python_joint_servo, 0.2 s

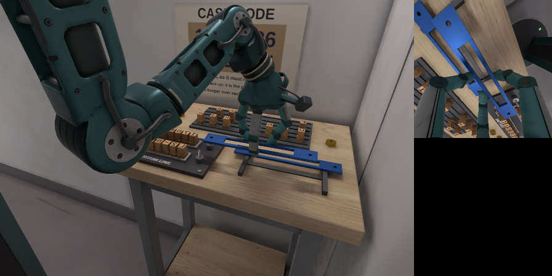R joints -25 -1 118 -25 -84 -144, 403 102 72, 2 1 -100, -96 27 -1, 42, tips 0 -28 151, 28 16 152, -23 13 151. Torso joints 770. Base. Camera 114 -286 354, 34 80 -50, 92 -40 -1
arm.servo_j([-0.444, -0.018, 2.064, -0.439, -1.474, -2.508])
arm.gripper.move(0.042)
arm.move_thumb(0.000, -0.028, 0.151)
arm.move_index(0.028, 0.016, 0.152)
arm.move_middle(-0.023, 0.013, 0.151)
torso.move(0.770)
base.move(0.000, 0.000, 0.000)

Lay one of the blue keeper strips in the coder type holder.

arm.servo_j([-0.616, -0.032, 2.079, -0.525, -1.544, -2.360])
arm.gripper.move(0.027)
arm.move_thumb(0.000, -0.023, 0.149)
arm.move_index(0.016, 0.009, 0.148)
arm.move_middle(-0.016, 0.009, 0.148)
